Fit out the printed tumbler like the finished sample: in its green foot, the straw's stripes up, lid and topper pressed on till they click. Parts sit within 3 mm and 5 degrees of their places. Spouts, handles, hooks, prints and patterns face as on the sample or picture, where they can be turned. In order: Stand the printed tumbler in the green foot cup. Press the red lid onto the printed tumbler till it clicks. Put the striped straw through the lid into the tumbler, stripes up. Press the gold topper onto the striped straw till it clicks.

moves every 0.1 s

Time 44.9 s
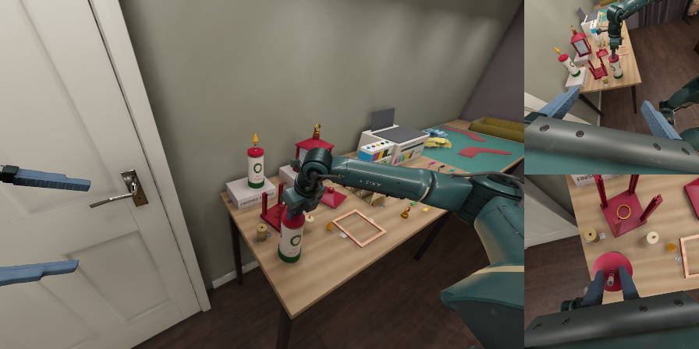C532 R524603361487596525588500548027e599552316 L435548303567554551531543415110e375573230

hold
R500499500
R500491500
R501481501500501500534
R502471502501506500500
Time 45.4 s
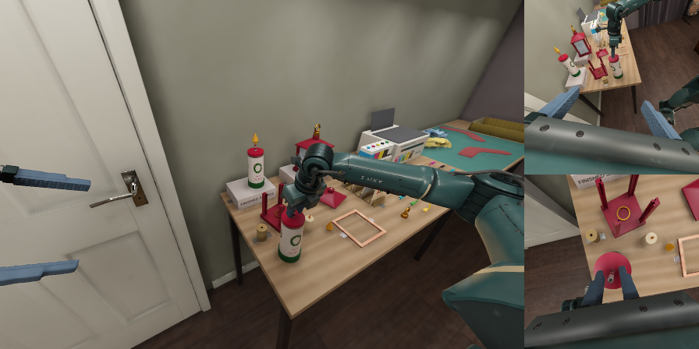C532 R524599361487596525588500547029e599551316 L435548303567554551531543415110e375573230

R506467505502512500500
R519476512502516500500
R532490520502518500500
R538500524503519500500
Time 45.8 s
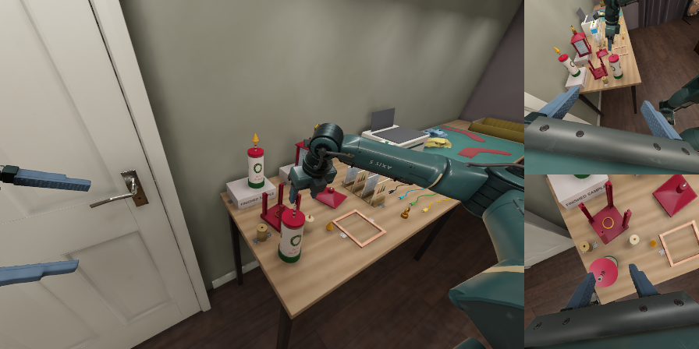C532 R532589366493595530596499527061e601548315 L435548303567554551531543415110e375573230

R538506523503519500500
R534514520503518499500
R530522518503518499500
R526531516503519500500
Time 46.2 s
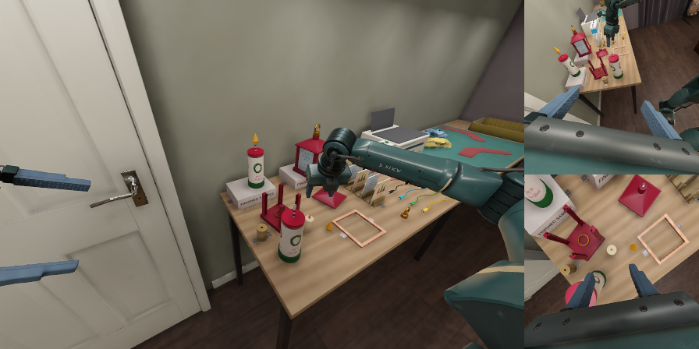C532 R545593375501594534600498503061e605549311 L435548303567554551531543415110e375573230

R523537513503519500500e501506498
R521540511503518499500
R520540511503518499500
R520542510503518500500
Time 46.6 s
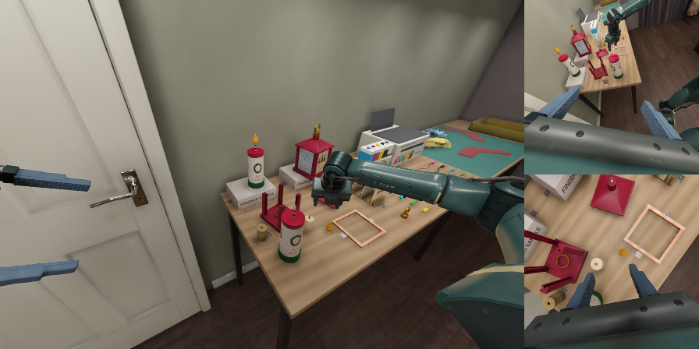C532 R556612381513592536596498471061e604553311 L435548303567554551531543415110e375573230

R520541511503518500500
R519539510503518499500
R517535509502516499500
R513526506502512500500
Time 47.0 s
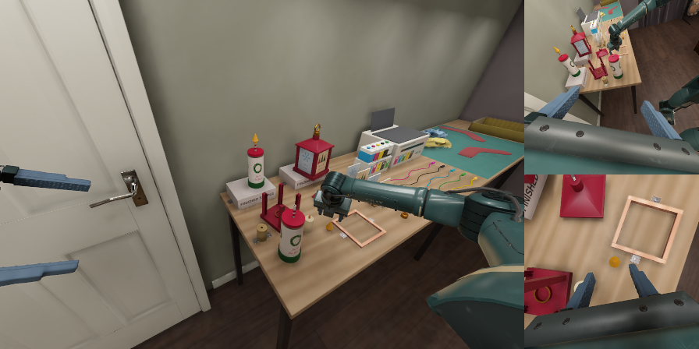C532 R565629386523591534585499447061e601559313 L435548303567554551531543415110e375573230

R508516504502508500500
R504507502501504500500
R501503501
R500501500
